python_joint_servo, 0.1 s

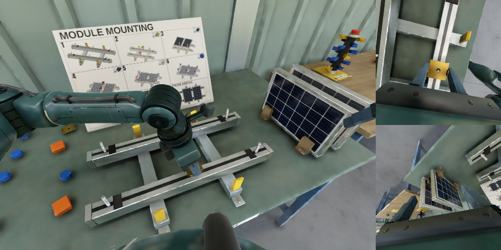R joints 84 82 -65 125 79 -84 41, 437 -352 259, 51 -1 -86, 0 100 -1, 110. L joints 79 35 -83 123 74 -81 -152, 374 39 126, 15 -25 -96, -87 -50 0, 46. Torso joints 394. Base. Head 8 43. Camera 112 12 508, 72 11 -68, 15 -99 0
right.servo_j([1.469, 1.438, -1.137, 2.175, 1.386, -1.462, 0.721])
right.gripper.move(0.110)
left.servo_j([1.375, 0.606, -1.451, 2.154, 1.299, -1.406, -2.651])
left.gripper.move(0.046)
torso.move(0.394)
base.move(0.000, 0.000, 0.000)
head.move(0.148, 0.750)

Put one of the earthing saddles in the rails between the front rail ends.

right.servo_j([1.469, 1.437, -1.137, 2.174, 1.386, -1.463, 0.721])
left.servo_j([1.371, 0.606, -1.455, 2.152, 1.293, -1.403, -2.652])
left.gripper.move(0.036)
